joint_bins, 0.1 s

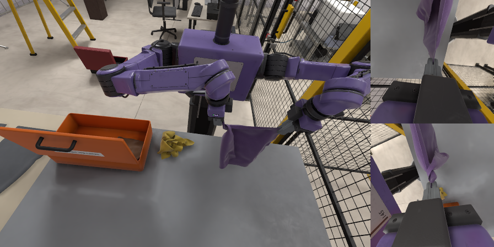R joints 98 25 105 109 -31 -114 40, 360 22 1187, -12 20 -97, 99 -6 -14, 2. L joints 132 75 70 124 -15 -120 3, 360 251 1186, -13 -21 -97, -99 0 14, 2. Torso joints 836. Base. Camera 764 -62 1657, -62 -5 -78, -14 99 4

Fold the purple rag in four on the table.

132 129 125 130 126 132 139 1 128 128 128 128 128 128 128 1 128 128 128 128
